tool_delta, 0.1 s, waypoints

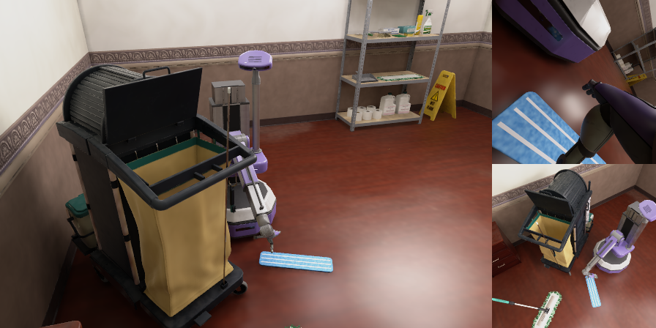R 159 1526 1733, 25 97 -6, 16 2 99, 93, tips 15 -37 105, 21 131 99, 4 132 103, -13 132 100, -32 124 77. Camera 1652, -1 47 88, 100 2 0

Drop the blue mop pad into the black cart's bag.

R509501533t500500500m500500500r500500500l500500500
